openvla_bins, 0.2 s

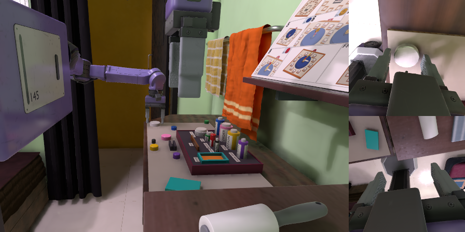R 12 -49 335, -4 97 25, 14 25 -96, 94. L -95 23 1093, -4 97 24, 100 3 4, 62. Base. Camera 333, 4 -97 -25

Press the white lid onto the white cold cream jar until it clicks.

128 128 128 128 128 128 255 128 133 129 128 128 128 169 128 128 128
